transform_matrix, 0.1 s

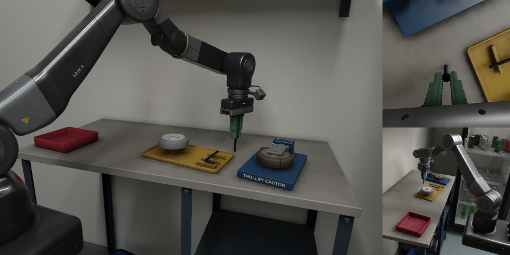R 623 -357 60, 0 0 -100, -89 45 0, 12. Base. Camera -221 -540 324, 89 36 -27, 38 -92 2
matrix: -0.448 -0.894 -0.002 0.623 -0.894 0.448 0.000 -0.357 0.001 0.001 -1.000 0.060; gripper: 0.012
base: 0.000 0.000 0.000

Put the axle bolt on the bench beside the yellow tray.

matrix: -0.448 -0.894 -0.001 0.623 -0.894 0.448 0.000 -0.357 0.001 0.001 -1.000 0.060; gripper: 0.027
